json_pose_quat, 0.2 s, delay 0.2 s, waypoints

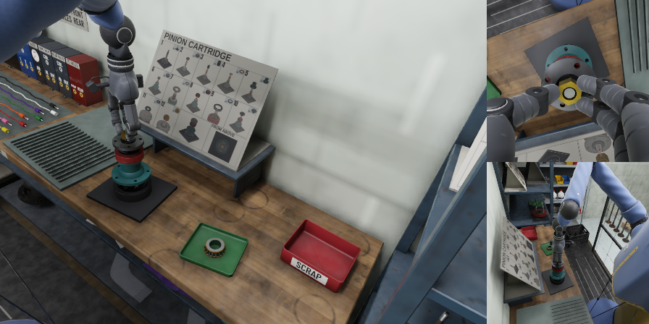R 549 129 230, -1 0 -100, -25 97 0, 20, tips 0 -22 175, 15 20 177, -15 22 177. Base. Camera 528 -716 744, 33 74 -59, 94 -33 11
{"arm": {"position": [0.549, 0.129, 0.230], "rotation": [0.003, 0.127, -0.992, 0.001], "gripper": 0.020, "thumb": [0.000, -0.022, 0.175], "index": [0.015, 0.020, 0.177], "middle": [-0.015, 0.022, 0.177]}, "base": [0.000, 0.000, 0.000]}

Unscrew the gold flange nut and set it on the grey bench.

{"arm": {"position": [0.550, 0.129, 0.231], "rotation": [0.002, 0.486, -0.874, -0.002], "gripper": 0.006, "thumb": [0.000, 0.000, 0.166], "index": [0.015, 0.003, 0.171], "middle": [-0.015, 0.002, 0.170]}}
